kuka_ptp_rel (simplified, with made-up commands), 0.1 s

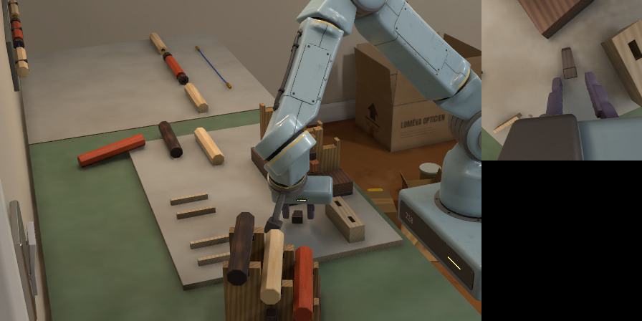R joints 12 39 41 107 -68 85 140, 497 65 42, -17 -39 -90, -92 40 0, 33. Torso joints 441. Camera 906 1202 751, -24 -86 -45, -96 29 -4

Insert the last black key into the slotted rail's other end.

PTP_REL {A1 0.59, A2 0.46, A3 0.64, A4 0.59, A5 -0.64, A6 -0.31, A7 0.89}
